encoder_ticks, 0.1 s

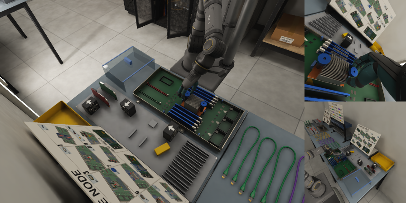R joints -27 -13 9 124 -36 52 75, 386 145 78, 0 1 -100, 94 -35 -1, 35, tips 12 16 104, 18 64 105, 3 64 105. Torso joints 367. Base. Camera 823 341 684, -42 -40 -81, -63 77 -5
1743,1903,2149,3456,1641,2641,2897,35,12,16,104,18,64,105,3,64,105,367,0,0,2048

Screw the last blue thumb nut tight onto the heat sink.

1748,1910,2143,3451,1640,2634,2889,36,12,16,104,17,64,105,4,64,105,367,0,0,2048
